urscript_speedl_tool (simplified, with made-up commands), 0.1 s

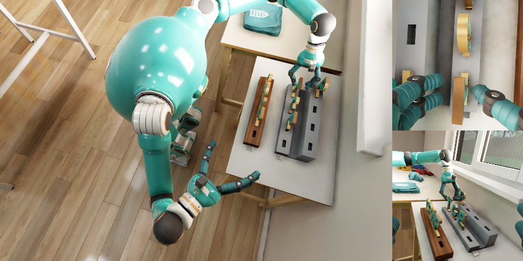R 98 569 145, 70 7 71, 71 -22 -67, 126, tips 0 -75 146, 12 74 147, -12 74 147. L 433 737 513, 7 95 -32, -94 17 30, 32, tips 0 25 145, 12 -24 147, -12 -24 146. Base. Camera 1647, 0 92 38, 100 0 0

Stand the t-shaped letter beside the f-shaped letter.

right: speedl(in_tool([0.000, 0.000, 0.000, 0.00, 0.00, 0.00]), a=5)
right: rq_move(0)
right: set_thumb([0.000, 0.000, 0.000])
right: set_index([0.000, 0.000, 0.000])
right: set_middle([0.000, 0.000, 0.000])
left: speedl(in_tool([-0.004, 0.002, 0.013, 0.00, 0.00, 0.00]), a=5)
left: rq_move(189)
left: set_thumb([0.000, 0.000, 0.000])
left: set_index([0.000, 0.000, 0.000])
left: set_middle([0.000, 0.000, 0.000])
set_base([0.000, 0.000, 0.00])
